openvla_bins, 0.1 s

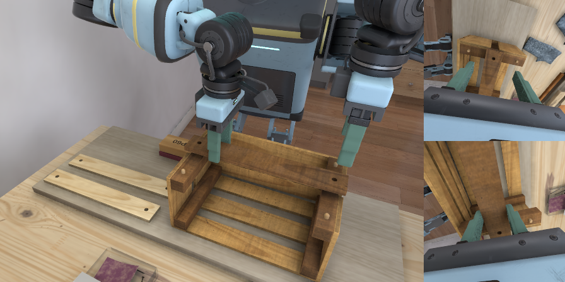R 16 13 592, -2 81 58, -41 53 -75, 44. L 212 2 479, -2 82 57, -40 52 -75, 75. Base. Camera 538, 2 -82 -58

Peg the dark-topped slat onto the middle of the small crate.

128 130 130 128 128 128 80 128 128 128 128 128 128 174 128 128 128
